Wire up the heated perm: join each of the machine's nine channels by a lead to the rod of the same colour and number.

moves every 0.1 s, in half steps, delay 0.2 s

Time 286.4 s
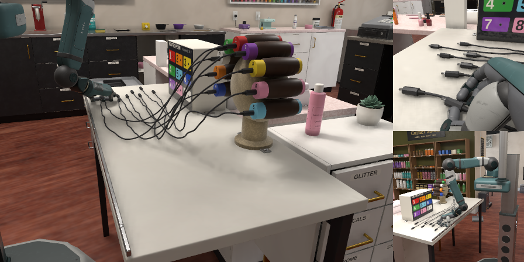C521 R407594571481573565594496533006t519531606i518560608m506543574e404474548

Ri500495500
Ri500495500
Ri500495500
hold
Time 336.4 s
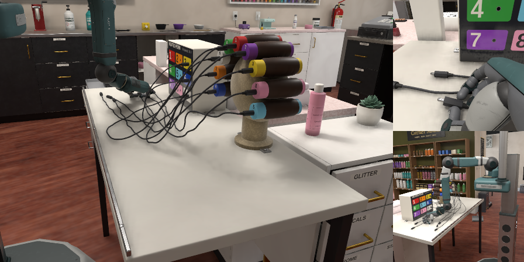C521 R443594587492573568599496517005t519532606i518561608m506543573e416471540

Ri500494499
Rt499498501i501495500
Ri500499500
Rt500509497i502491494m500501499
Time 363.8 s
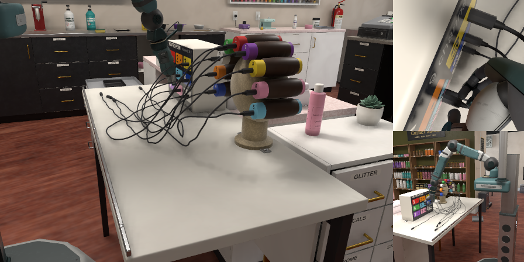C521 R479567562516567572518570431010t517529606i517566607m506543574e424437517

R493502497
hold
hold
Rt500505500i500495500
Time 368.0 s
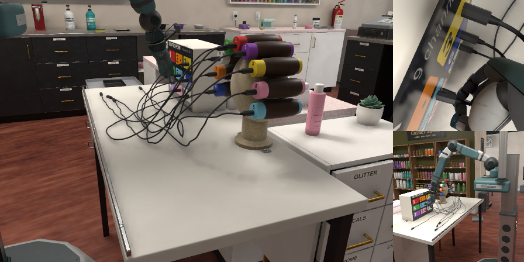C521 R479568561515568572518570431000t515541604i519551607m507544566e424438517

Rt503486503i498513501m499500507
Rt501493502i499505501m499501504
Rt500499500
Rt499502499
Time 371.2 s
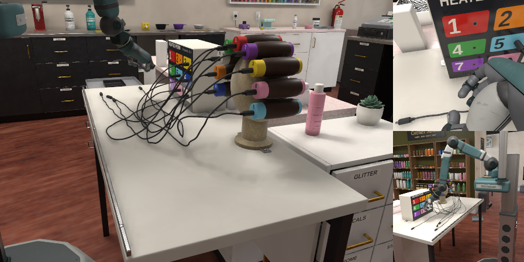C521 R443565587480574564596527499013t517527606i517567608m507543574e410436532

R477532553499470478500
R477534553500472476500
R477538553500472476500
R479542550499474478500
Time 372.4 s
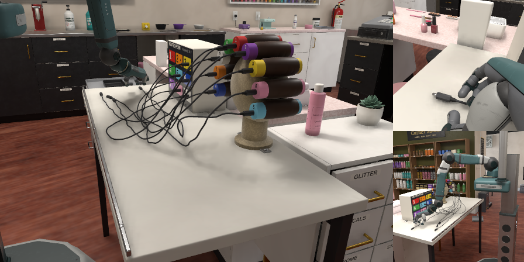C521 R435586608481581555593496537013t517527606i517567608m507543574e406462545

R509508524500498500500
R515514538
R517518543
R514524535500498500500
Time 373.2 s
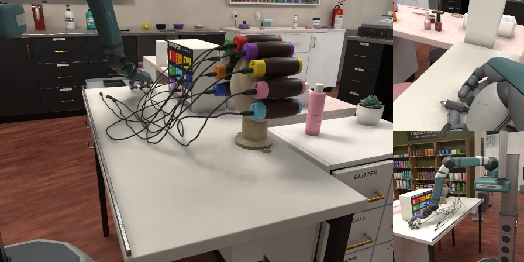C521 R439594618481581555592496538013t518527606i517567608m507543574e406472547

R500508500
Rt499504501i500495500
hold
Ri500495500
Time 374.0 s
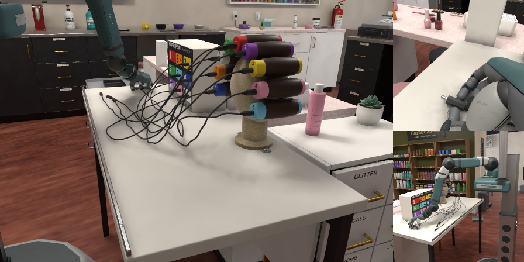C521 R438594618481581555592496538005t519531606i519559608m506543574e406473547

Rt498504500i500495500
Rt499502500i500499499
Rt500508496i502491495m500500499
Rt501517490i504483488m500500497
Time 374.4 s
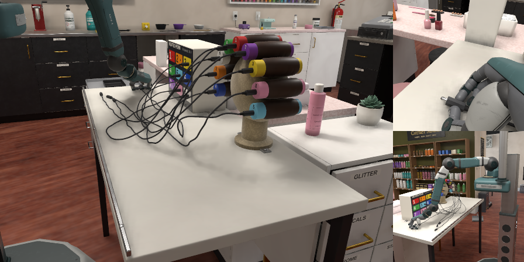C521 R439594618481581555592496538002t519533606i519557608m506543574e406473547

Rt502524485i505478483
R501504498m501500497
R499498497500500500500t502523486i505478485m501500497
R499492497m500500497
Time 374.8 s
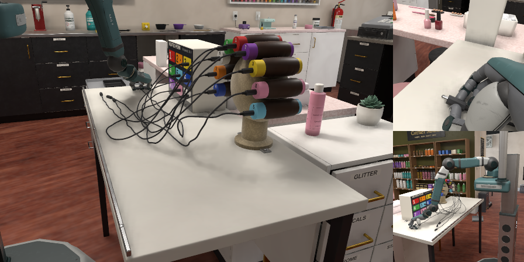C521 R439594618481581555592496538000t519535605i519555607m506543571e406473547

R500482500t502522487i505479486m500500497
R500472500t501518490i504482488m500500497
R500464500t500514492i503485491m500500497
R500462500t499510495i502489494m500500497
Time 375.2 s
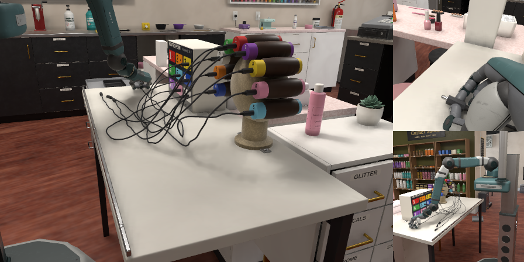C521 R439591618481581555592496538000t519535606i519555608m507543567e406470547

R500466500i502489493m500500497
R500474500t500511494m500501498
hold
hold
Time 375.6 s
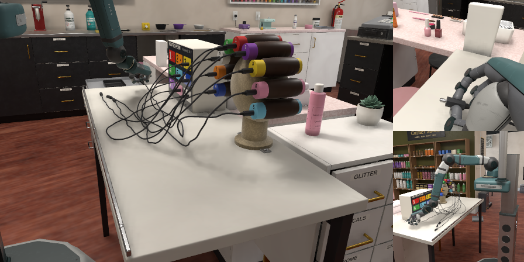C521 R439584618481581555592496538000t516535606i524555608m507544563e406464546

Rt504511494i497489493m500501499
hold
hold
hold
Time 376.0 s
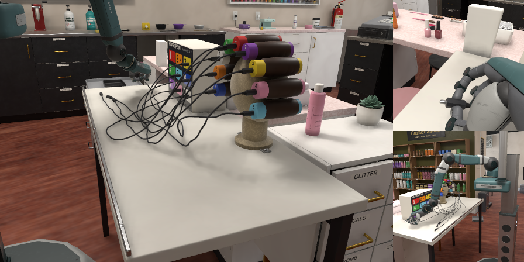C521 R439584618481581555592496538001t518534606i520556608m507545562e405463546

hold
hold
R502486492500504504500
R504472482500510509500
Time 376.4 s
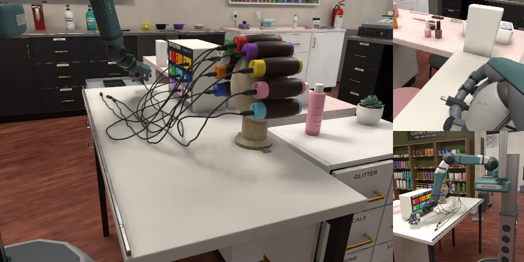C521 R439584618481581555592496538001t519534606i519556608m507545562e405463546

R506454472501516516500
R508444464501520521500
R508434460500524524500t502513493
R510432456499526526500
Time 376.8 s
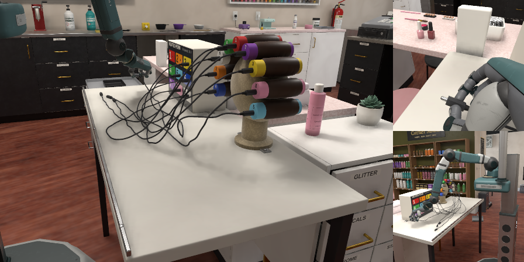C521 R440575613478579558596505528001t519534606i519556608m507545562e406453543

R510434454499528526500t503515492i503486491
R512440450500528524500t503517490i503483489m500500501
R516450448500528524500t503520488i504482487
R518460447500530524500t503522486i505480485
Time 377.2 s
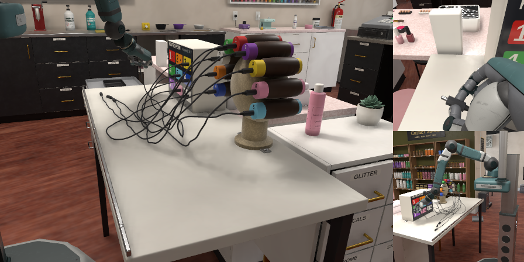C521 R442562604476574563597523510001t520534606i519555608m507545562e406438536

R522470444501532522500t502521487i505480486
R523478442501530521500t502519489i504482488m500500499
R526486439500530520500t501516491i503484490
R526492439500532520500t501512494i503487493
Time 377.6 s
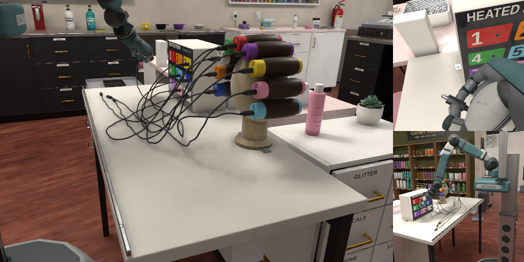C521 R445555592479570568592538489000t520535606i519556608m507545563e406429529

R529496438500532520500t500510495i502489494
R529496438500532518500i502489493
R531496439500534518500
R529496438500534518500
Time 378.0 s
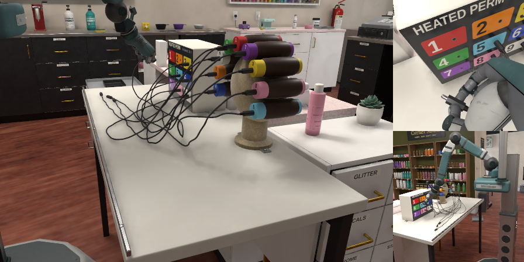C521 R451554580486567573581550470001t520534606i520556609m507545562e409425523

R530494441501534516500i499488492
R529494443501532516500
R529494443501534516500
R531494444501534516500t503512493m500500501
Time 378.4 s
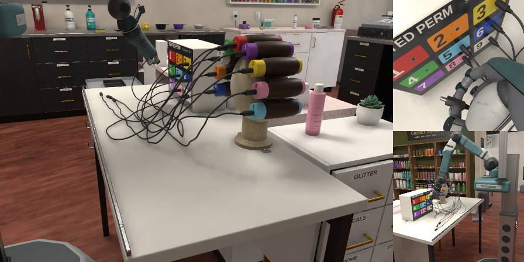C521 R457553568496565576565559452001t519534606i518556608m507545562e411422518

R533496449501534516500t502511494i502489493
R538496456501534516500
R545498475499532515500
R550500492500528513500i496488492
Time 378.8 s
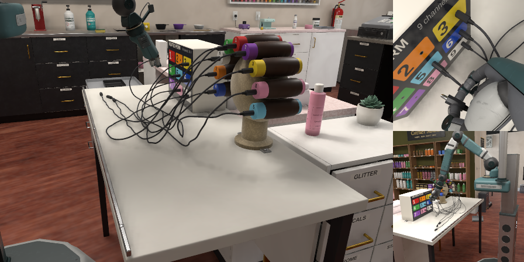C521 R464552558507565576544566440001t520534606i525555608m507545563e414420513

R553504509501522512500t502512494i495487491
R551506517500516509500t503515492i497484489
R543504516500508504500t503517490i502483488
R531504510499504502500t502520488i504482487
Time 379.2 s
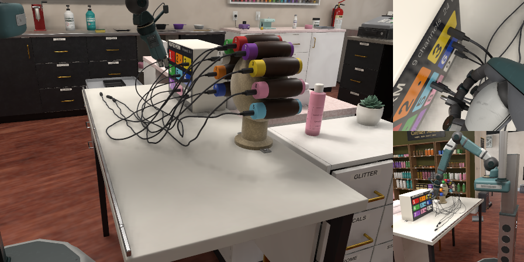C521 R474552559514565575528570434001t520534606i519555608m507545563e417424512

R515502505500502500500t502519489
Rt501515493i503486491m500500498
Rt500511495i502489493
Rt500510495m500500499
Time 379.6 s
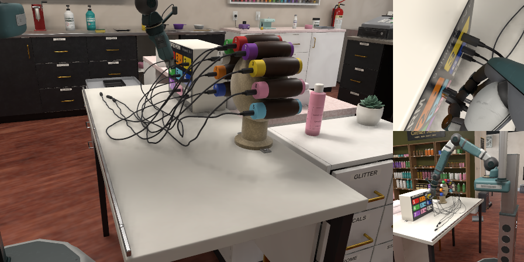C521 R478553561515565574526570433001t521535606i519556608m507545562e419426513

Rm500500501
Rt501511495i498487492
hold
hold
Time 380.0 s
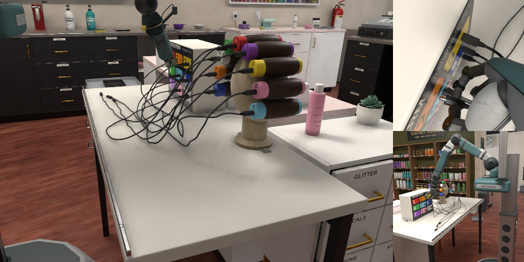C521 R478553561515565574526570433001t519534606i523555608m507545562e419426513

Rt502511495i501489493
hold
hold
Rt501511494i499488492
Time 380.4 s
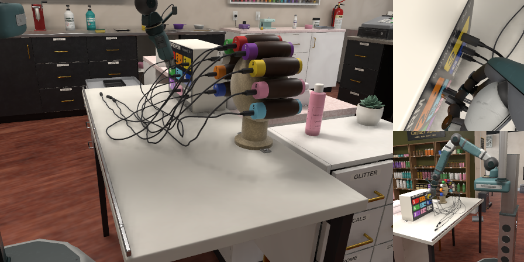C521 R478553561515565574526570433001t521534606i522556608m507545562e419426513

hold
R502500501
R504504502498500504500
R503506504496500505500
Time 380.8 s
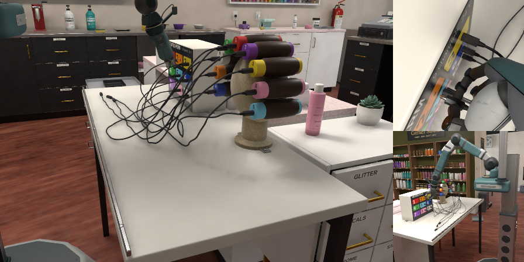C521 R478553561515565574526570433001t520534606i522556608m507545562e419426513

R505504503497500505500
R507500503
R510500502
R509500504500500500500
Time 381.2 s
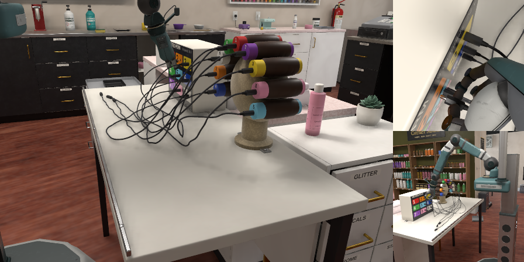C521 R479554561513567573524569432001t520534606i522556608m507545562e420427514

R509500504
R511498505
R512496503496496503500t503514493i500485490
R510496502492492507500t503516491i500483488
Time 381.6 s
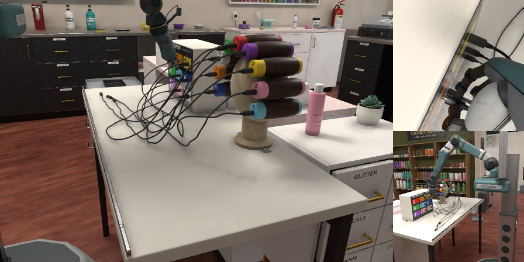C521 R481554562513567573524569432001t519534606i522556608m507545562e420428514

R507494503490492511500t504518490i502482487
R505496503490492511500t505521488i504481486
Rt505523486i505479485
Rt505524485i506479484
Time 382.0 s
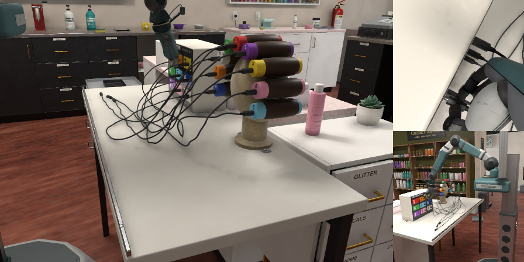C521 R481553562505572569523566429001t519535605i519555608m507545562e421429514

hold
Ri505479484
R505500503
R506498505499500502500
R508498506
R510498507499502502500
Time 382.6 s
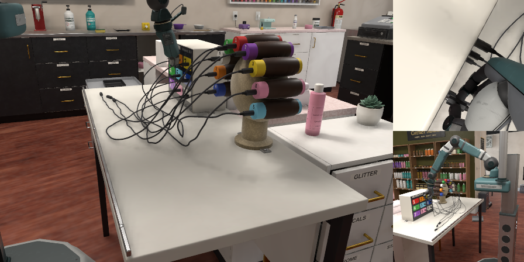C521 R481553562504573568524566429000t520535605i519555608m507545562e421429514

R512498508499502502500
R514498509
R515498509
R518498508
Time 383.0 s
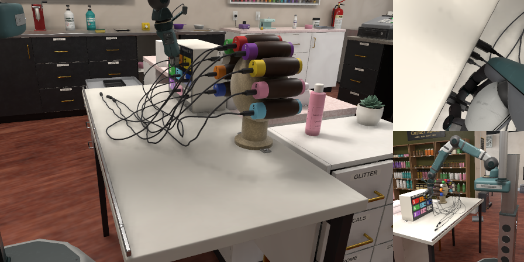C521 R481552562504573568522566428000t520535605i519555608m507545562e421430514

R518500508
hold
Rt502523486i506478483
hold
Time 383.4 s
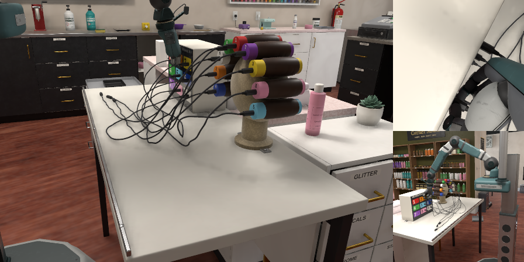C521 R482552562504573568522566428000t519535605i519556608m507545562e422431514

hold
hold
R507498503
R502500501t503518490i504482488
Rt501506497i501493497
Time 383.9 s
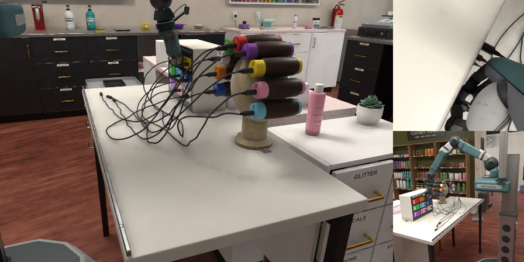C521 R483552562504573568522566428000t517535605i519556608m507545562e422430514

Rt500499500i500501500
Rt500497500i500503500
Rt500495500i500504499
Rt500492500i499508499m500499505
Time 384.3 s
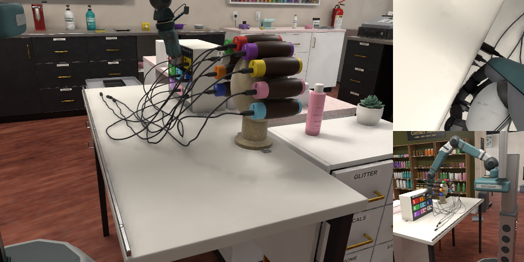C521 R483552562504573568522566428002t517534606i518558609m507545562e422430514

Rt500492501m500498507
Rt500499501i499504500m500499508
R498498499m500500506
R499494493m500500505
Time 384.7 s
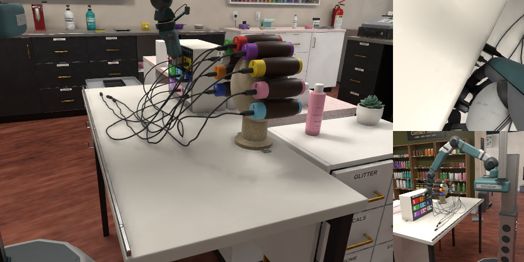C521 R483553563504573568522566428014t517526606i517565608m507543569e422430514

R499488488500502500500
R495478482
R489470477500502500500
R471456469500502500500
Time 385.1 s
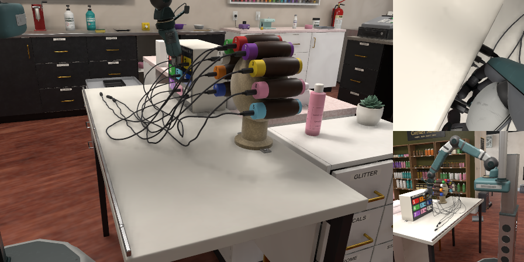C521 R482550561504573568522566428011t517529607i517565608m507543574e421428513

R451446464500500500500
R436442463500492496500
R428450464502482492500t499494500i499506500
R434464471501472487500t498485505i498517506
